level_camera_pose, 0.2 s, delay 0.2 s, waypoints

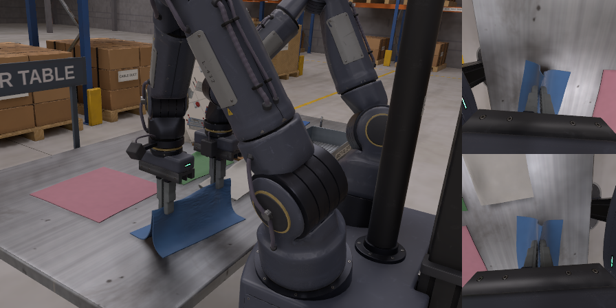R -13 404 949, 1 100 0, 80 -1 -60, 5. L -114 405 813, 0 100 -1, -80 0 59, 5. Base. Camera 491, 2 33 94, 100 -5 0
R497601487501600500580499440005 L472601453500600499420500559005 B500500500

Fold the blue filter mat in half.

R499592486500600500581500441000 L474592452499600500420500560000
